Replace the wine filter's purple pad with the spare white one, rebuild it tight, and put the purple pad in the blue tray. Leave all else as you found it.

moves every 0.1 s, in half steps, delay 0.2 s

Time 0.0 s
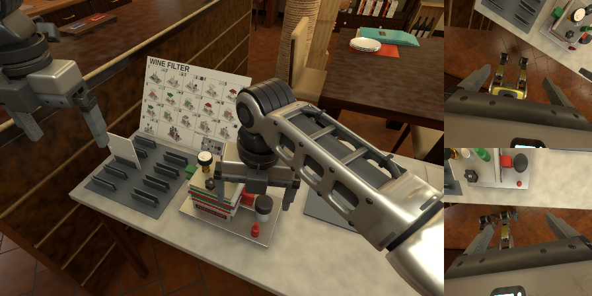C544 R510601318500600500599500486110e546551255 L433569327500600500599500486110e364527311

hold
R500496500 L500496500
R500482500e500482500 L500484500e500482500
R500466500e500464500 L500466500e500464500
R500454500e500454500 L500454500e500456500
R500446500e498454500 L500446500e502456498
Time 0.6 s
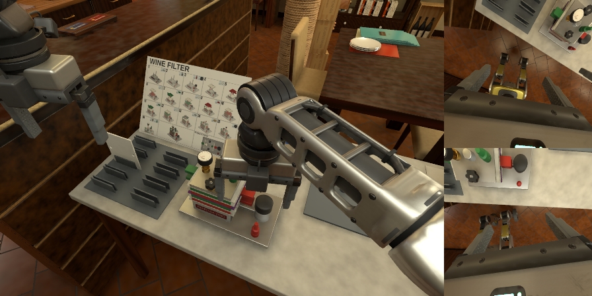C544 R510597318500600500599500486110e546547255 L433565327500600500599500486110e364523311

R500452500e498456500 L500452500e502458498
R500458500e500460500 L500458500e500460500
R500462500e500460500 L500462500e500460500
R500462500e500460500 L500460500e500460500
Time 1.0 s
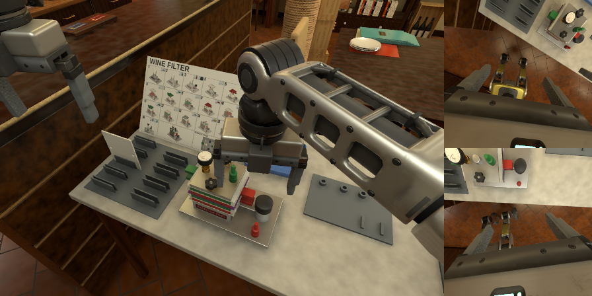C544 R510586318500600500599500486110e545538255 L433554327500600500599500486110e364513310

R500462500e500460500 L500462500e500460500
R500468500e502464500 L500468500e498462502
R500484500e502476500 L500484500e496472504
hold
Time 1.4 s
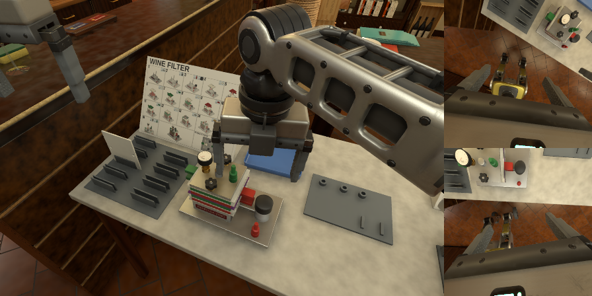C544 R510578318500600500599500486110e545529255 L433546327500600500599500486110e364505310

hold
hold
hold
hold
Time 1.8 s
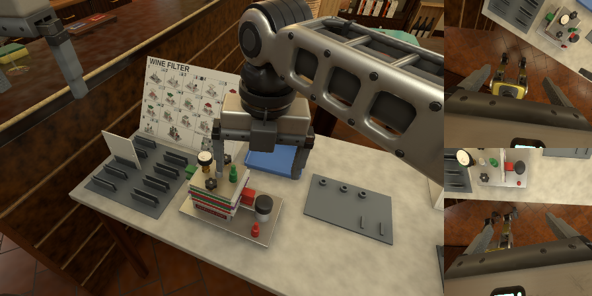C544 R510578318500600500599500486110e546528255 L433546327500600500599500486110e364503311

R500498500 B501500496
B502500488
B504500477
B506500465
R502500500 L502500500 B508500455
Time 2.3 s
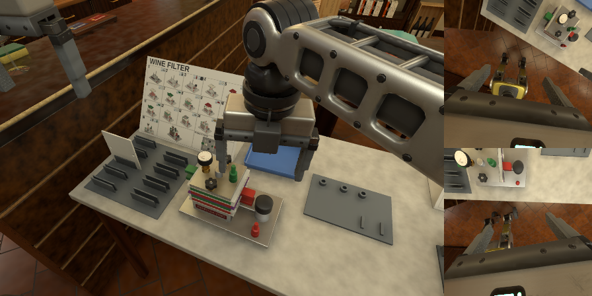C544 R513578316500600500598500483110e546528252 L436546327500600500598500483110e367503314

B510499446
R502500498 B511499439
L502500500 B512499432
B513499427
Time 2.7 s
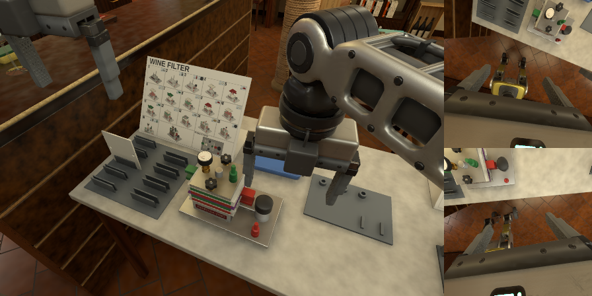C544 R525578304500600500595500467110e547528236 L451546328500600500595500467110e380503325

B513499423
B514499422
B514499422
B513499424
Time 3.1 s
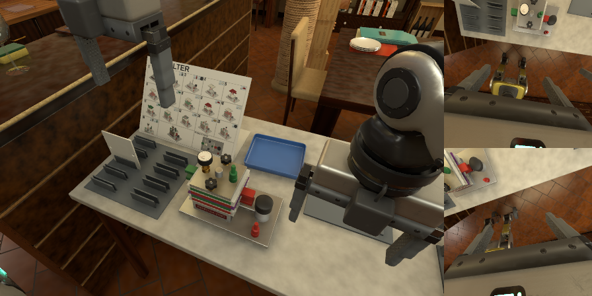C544 R538578284500600500585500447110e544528213 L471546325500600500585500447110e401503339

B512499427
B512500431
B511500438
B510499446
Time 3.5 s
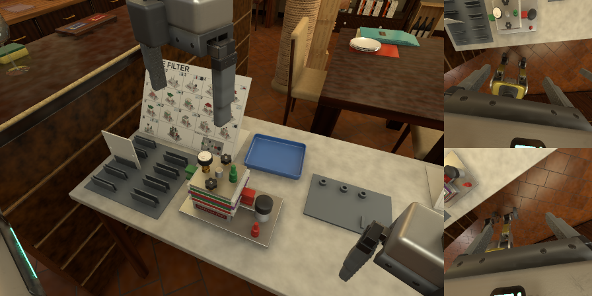C544 R545578263500600500570500429110e535528192 L490546317500600500570500429110e425503346

B508499455
R500500500 B506500464
B504500475
B503500486
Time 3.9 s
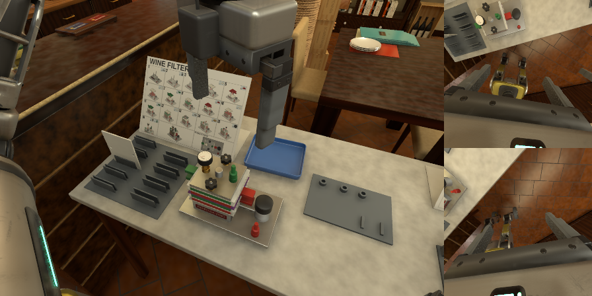C544 R548578249500600500560500420110e528528180 L500546310500600500560500420110e440503348

R500500502 L498500502
hold
hold
hold
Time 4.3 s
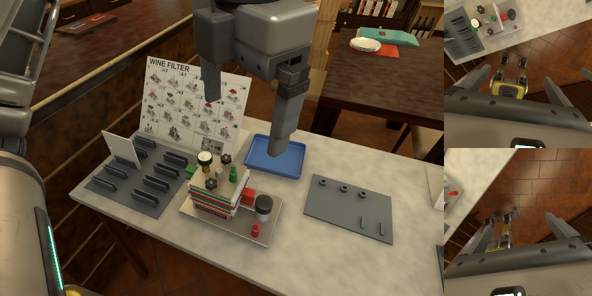C544 R548578247500600500558500418110e526528178 L502546309500600500558500418110e443503349

R500500500
hold
hold
R508520504510492492460 L499512514498524500460
R518544507519484481460 L497526532496550502460
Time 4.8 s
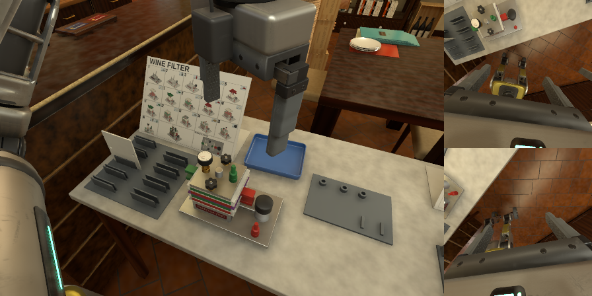C544 R548578247500600500558500418110e526528178 L502546309500600500558500418110e443503349

R526562513529478473460 L496538546494570502460
R531572519535474467460 L494546554494586502472e498548556
R529578523537470463460 L492550560494592502500e496552554
R527580527537468461480 L492552560494594502500e496556552
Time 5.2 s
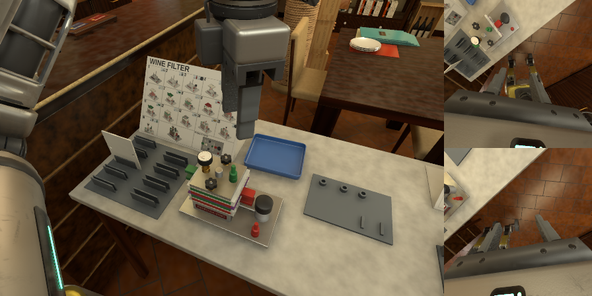C544 R554590249517596521570503429041e525544169 L501553318498600496511497401042e443512359

R525580537535468459500 L494552560494594500500e494558548
R522580545530470457500 L494552562494592498500e492556542
R514576550526472455500 L494552562496590498500e487554538
R504570550520474455500 L494554560496590498500e487548532
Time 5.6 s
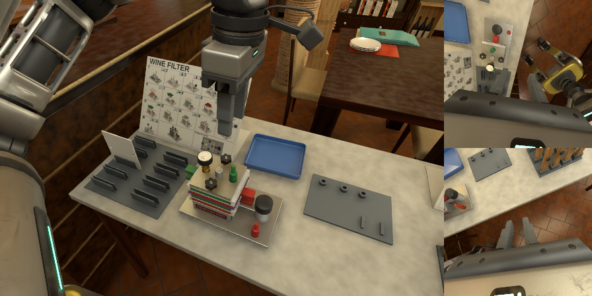C544 R559608257536579550585495447021e518569161 L500565332494600494445492417042e441525370

R493552540513480466500e502514504 L496556560496588496500
R491534532505486476500e498548512 L496556562498586496500
R486528543503488474500 L496556560498584496500
R476532559501486468500 L496558558498584494500
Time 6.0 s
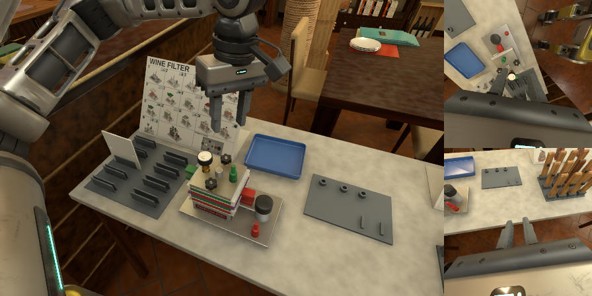C544 R559619266546562564588477459021e516576162 L499577345493600496405492469042e438535377

R461538575496484458500 L498562560500584494500
R447540584492482448500 L498568562500582494500
R433534588490482444500 L498574560500582494500e471542517
R427528591490480444500 L498582560500580492500e469540515
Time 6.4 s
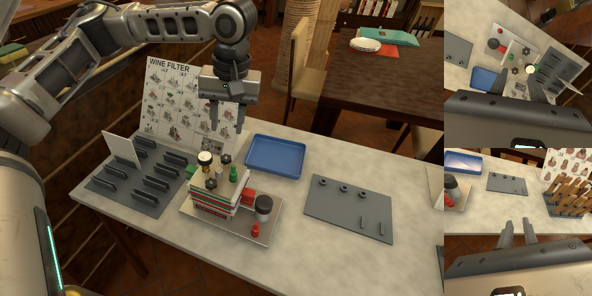C544 R551627282554548569581449471021e509605173 L498591358495600498405496530042e433546382

R423524591490478444500 L500588554502570494500e476536511
R421522591490478444500 L500590544502558496500
R421520591492476446500 L499578528502540496500
R419518591494474446500 L499558516500522496500
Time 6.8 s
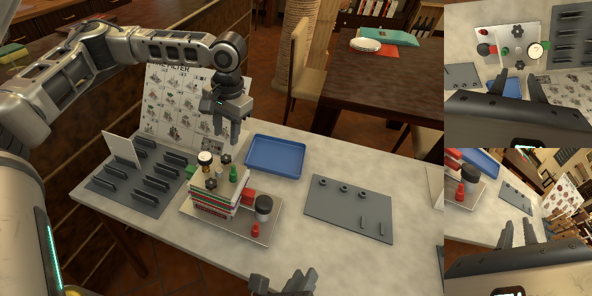C544 R534633302559530575556418488021e496624189 L498609370499600500433499574042e428555385

R423520593496472448500 L500530508500510498500
R427522597496472450500e478524569
R438520600498474456500e491518576
R451520598501478464500
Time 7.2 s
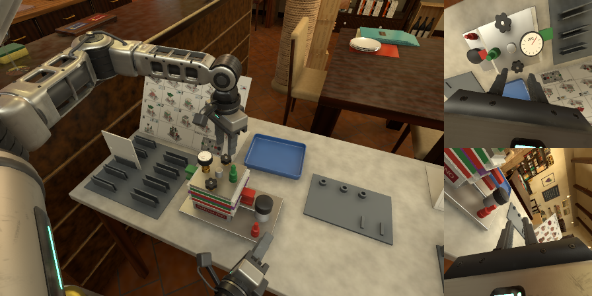C544 R517637323551511585521402499021e488631204 L498617372500600500441500581042e427558385

R471516583501484476500
R488512560501490486500
R499506532
R500502508500500498500
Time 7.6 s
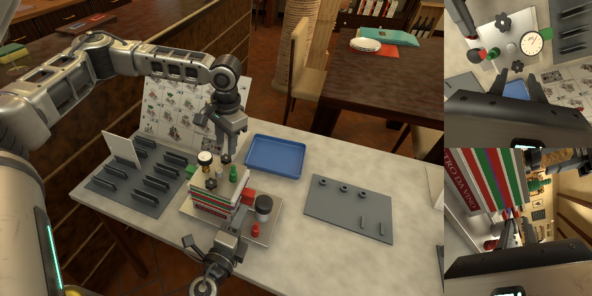C544 R509640342541500591501400500021e488633220 L498617372500600500441500581042e427558385

R502502498
hold
L500506500
R502500500 L500528498
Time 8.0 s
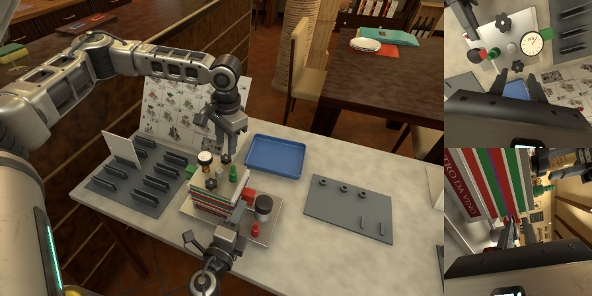C544 R509641343541500591500400500021e488633221 L498617372500600500441500581042e427558385

L500550498
L500558498
L500554500
L500534500
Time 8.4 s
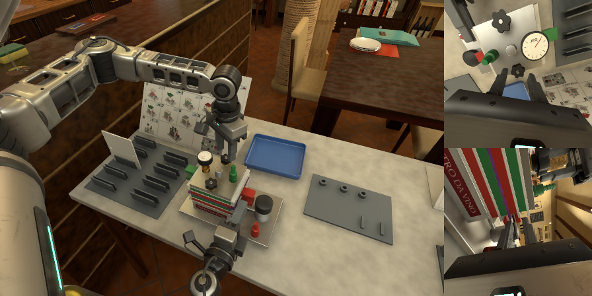C544 R510641343541500591500400500021e488633221 L498626372500600500441500581042e427562385

hold
hold
L500498500500500500460
L500500500500500500460
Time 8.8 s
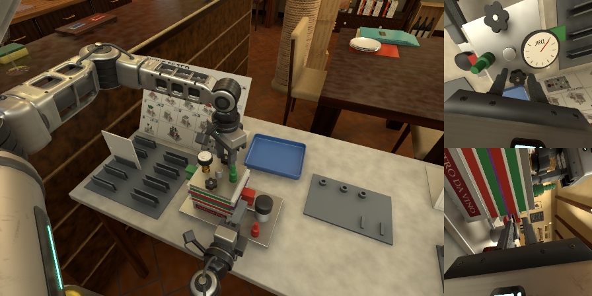C544 R510641343541500591500400500021e488633221 L498631372500600500441500581042e428564385

L500500500500500500460
hold
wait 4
L500500500500456500500
L500500500500412500500e502496500
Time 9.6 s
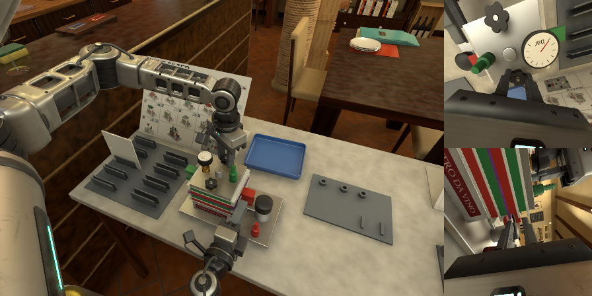C544 R510641343541500591500400500021e488633221 L498630372500600500441500581029e428564385

L500500500500396500500
L500500500500396500500
L500500500500394500500
L500500500500394500500e502498500
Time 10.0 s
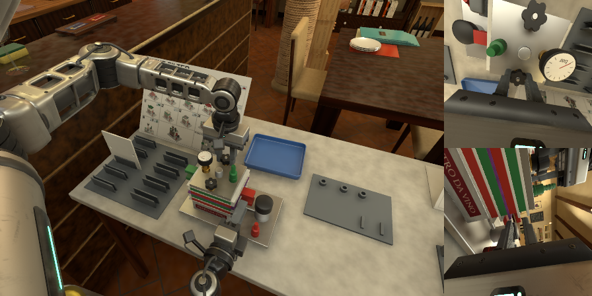C544 R510641343541500591500400500021e488633221 L498630372500600500403500523029e428564385

L500500500500394500500
L500500500500394500500
L500500500500394500500
L500500500500394500500e500498500
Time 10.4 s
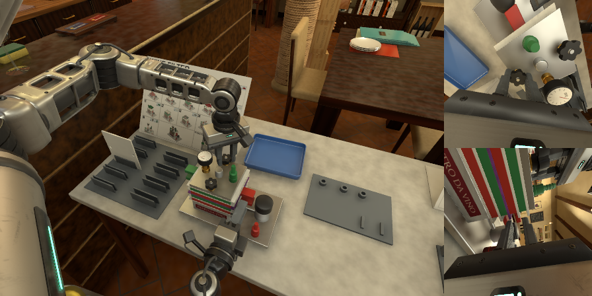C544 R510641343541500591500400500021e488633221 L498630372500600500416500446029e428565385

L500500500500394500500
L500500500500394500500
L500500500500394500500
L500500500500396500500e500502500
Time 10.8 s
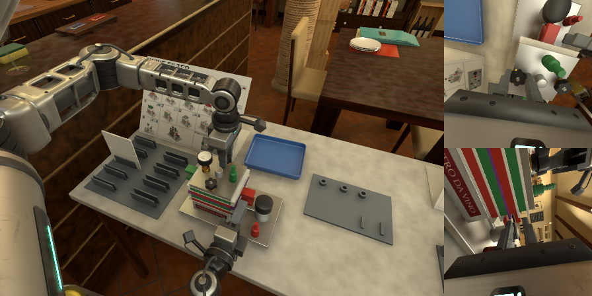C544 R510641343541500591500400500021e488633221 L498630372500600500479500402029e428565385

L500500500500396500500
L500500500500394500500
L500500500500394500500e500498500
L500500500500394500500
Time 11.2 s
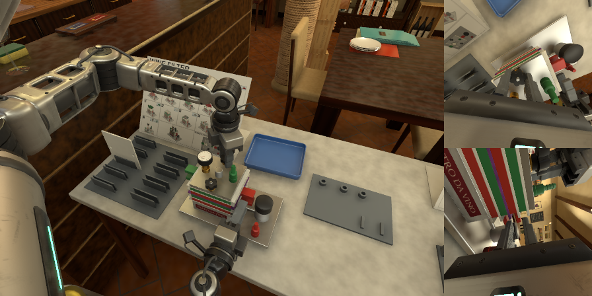C544 R510641343541500591500400500021e488633221 L498630372500600500555500417029e428566385

L500500500500394500500
L500500500500394500500
L500500500500394500500e502498500
L500500500500394500500
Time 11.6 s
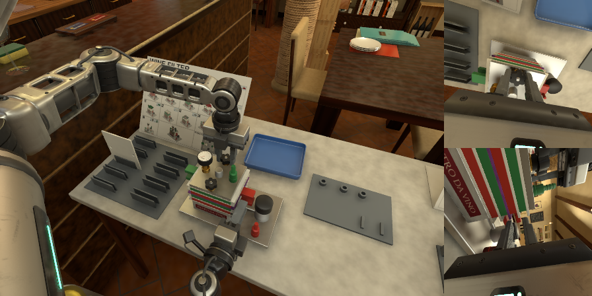C544 R510641343541500591500400500021e488633221 L498630372500600500598500481029e428566384

L500500500500396500500
L500500500500396500500
L500500500500394500500e500500500
L500500500500400500500
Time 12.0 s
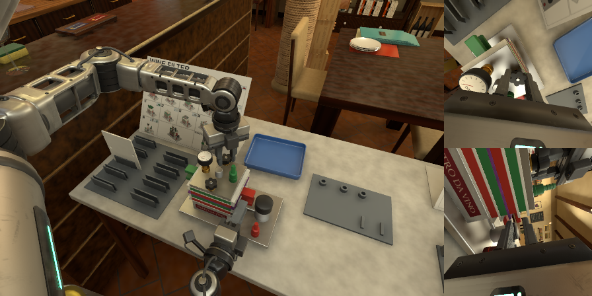C544 R510641343541500591500400500021e488633221 L498630372500600500583500556029e428567384

R500500500 L500500500502438500500
hold
hold
L500500500500500500500
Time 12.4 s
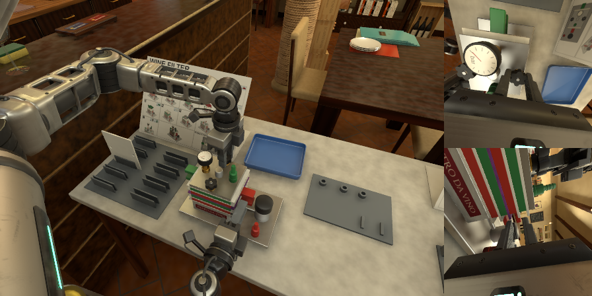C544 R510641343541500591500400500021e488633221 L498630372500600500548500588029e428567384

hold
hold
L500500500500500500511
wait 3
L500500500500508500500
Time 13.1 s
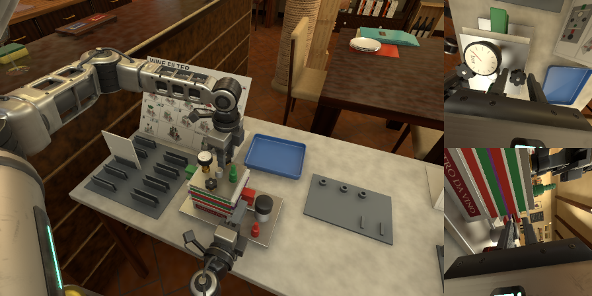C544 R510641343541500591500400500021e488633221 L498630372500600500548500588040e428567384

L500500500500546500500
L500500500500586500500
L500500500500604500500e502496500
L502500500500608500500
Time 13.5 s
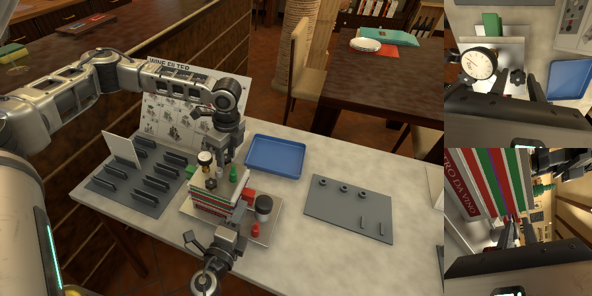C544 R510641343541500591500400500021e488633221 L498630372500600500574500567040e428567384

L502498500500610500500
L500500500500610500500e502496500
L498500500500610500500
L498500500500608500500
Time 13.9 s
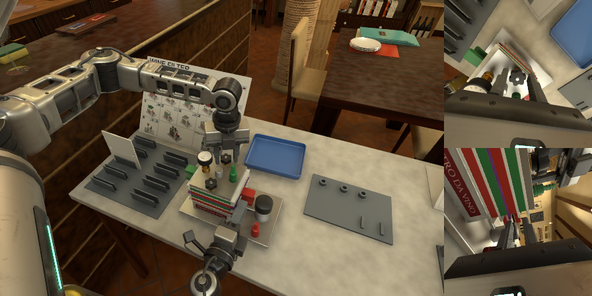C544 R510641343541500591500400500021e488633221 L498630372500600500600500492040e428566384

L500500500500608500500e502496500
L500500500500610500500
L502500500500610500500
L500500500500608500500e504496500
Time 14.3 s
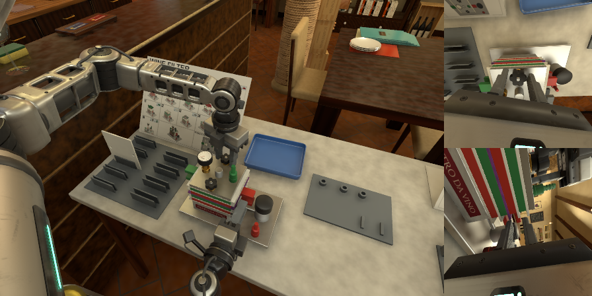C544 R510641343541500591500400500021e488633221 L498630372500600500562500421040e428566385

L500500500500608500500
L500500500500610500500
L500500500500610502500e502494500
L500500500500610502500
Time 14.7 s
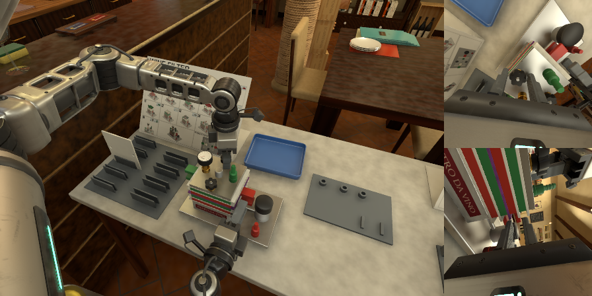C544 R510641343541500591500400500021e488633221 L498630372500600500484500401040e428565385

L500500500500610500500
L500500500500608500500
L500500500500608500500e502496500
L500500500500610500500
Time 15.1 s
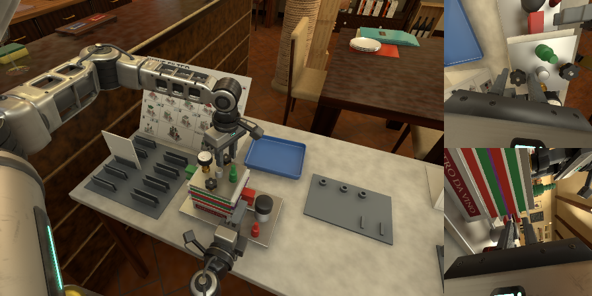C544 R510641343541500591500400500021e488633221 L498630372500600500417500444040e428565385

L500500500500610500500
L500500500500608500500e502496500
L500500500500608500500
L500498500500610500500
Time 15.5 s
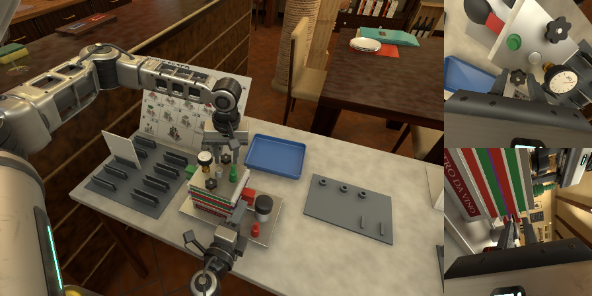C544 R510641343541500591500400500021e488633221 L498630372500600500403500523040e428564385

L500500500500610500500
L500500500500608500500e502494500
L500500500500608500500
L500500500500602500500
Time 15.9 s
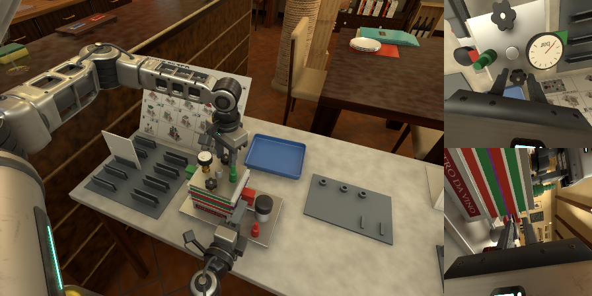C544 R510641343541500591500400500021e488633221 L498630372500600500450500587040e428564385

L500502500500564500500
L500500500500524500500
hold
L500500500500498500460
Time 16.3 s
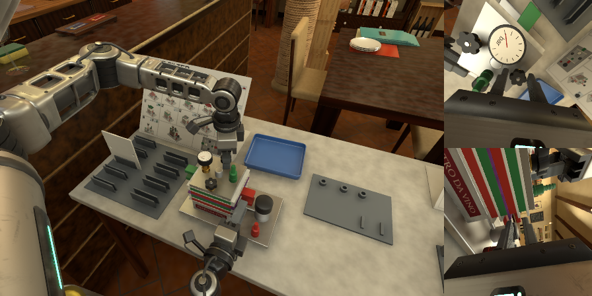C544 R510641343541500591500400500021e488633221 L498630372500600500498500600040e428564385

hold
hold
hold
L500500500500494500500
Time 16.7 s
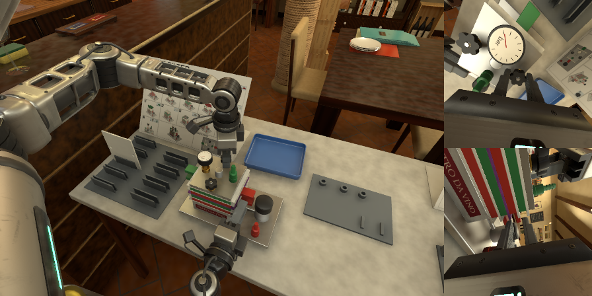C544 R510641343541500591500400500021e488633221 L498630372500600501497499600031e428564385

L500500500500454500500
L500500500500414500500e502496500
L500500500500394500500
L500500500500390500500
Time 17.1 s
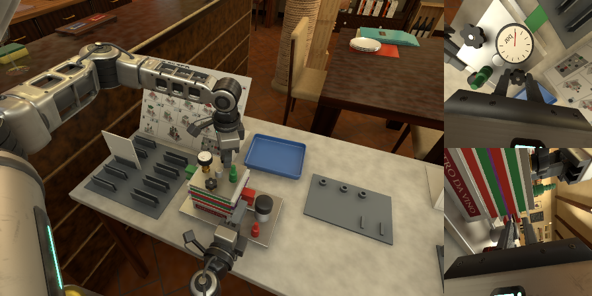C544 R510641343541500591500400500021e488633221 L498630372500600500465499594031e428563385

L500500500500390500500
L500500500500392498500e500500500
L500500500500392498500
L500500500500390500500
